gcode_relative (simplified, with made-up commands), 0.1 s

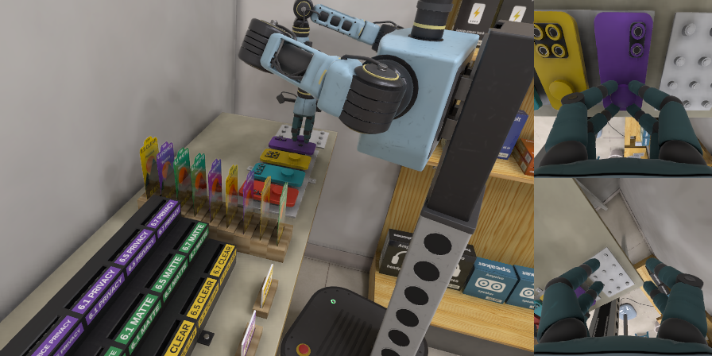R 511 -340 186, 0 0 -100, -27 -96 0, 59, tips 18 -38 131, 19 38 131, -19 38 131, -19 -37 131. L 358 -126 67, 0 0 -100, 29 -96 0, 13, tips 19 15 130, 19 -15 130, -19 -13 131, -19 13 131. Base. Camera -91 840 568, 43 -73 -53, -84 -54 7

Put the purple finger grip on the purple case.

T1 G91 G1 X0.0 Y0.0 Z0.0 A0.0 B0.0 C0.0 S59.9
T2 G91 G1 X0.1 Y-0.4 Z-3.6 A0.0 B0.0 C0.0 S0.2
